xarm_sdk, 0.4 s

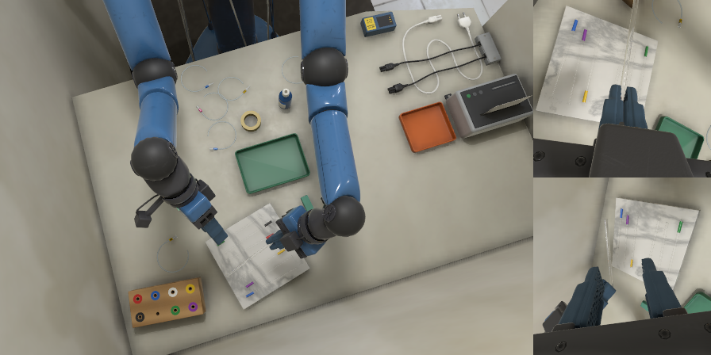R 707 -59 222, 55 30 -78, -56 -57 -61, 43. L 742 68 151, 14 -58 -80, -85 -48 20, 5. Base. Camera 749 57 1042, -17 1 -98, 10 100 -1
right.set_servo_cartesian([706.7, -59.3, 221.7, -142.3, -8.1, -50.9])
right.set_gripper_position(393)
left.set_servo_cartesian([741.6, 68.2, 151.2, 166.2, -34.1, -52.6])
left.set_gripper_position(43)
base.move(0.0, 0.0, 0.0)

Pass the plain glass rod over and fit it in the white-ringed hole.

right.set_servo_cartesian([729.2, -15.2, 232.1, -138.4, -8.7, -52.0])
right.set_gripper_position(366)
left.set_servo_cartesian([738.3, 61.0, 194.6, 150.2, -35.5, -38.7])
left.set_gripper_position(0)
base.move(-0.2, 0.0, 0.0)
